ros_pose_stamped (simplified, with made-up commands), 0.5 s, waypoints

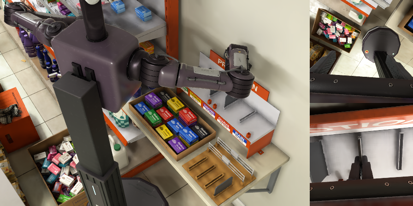R 494 -395 1019, 15 -7 -99, -41 -91 1, 3. L 260 290 1058, 0 0 -100, 0 -100 0, 110. Base. Camera -718 -750 2240, 58 39 -72, 52 -86 -5
right_pose: {position: {x: 0.4939, y: -0.3946, z: 1.0188}, orientation: {x: 0.974, y: -0.210, z: 0.081, w: 0.020}}
right_gripper: {position: 0.0032}
left_pose: {position: {x: 0.2596, y: 0.2903, z: 1.0584}, orientation: {x: -1.000, y: 0.000, z: 0.001, w: 0.000}}
left_gripper: {position: 0.1100}
base: {forward: 0.0000, left: 0.0000, turn_left: 0.000}

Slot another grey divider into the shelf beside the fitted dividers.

right_pose: {position: {x: 0.4939, y: -0.3945, z: 0.9984}, orientation: {x: 0.974, y: -0.210, z: 0.082, w: 0.020}}
right_gripper: {position: 0.0002}
left_pose: {position: {x: 0.2598, y: 0.2905, z: 1.0581}, orientation: {x: -1.000, y: 0.000, z: 0.002, w: 0.000}}
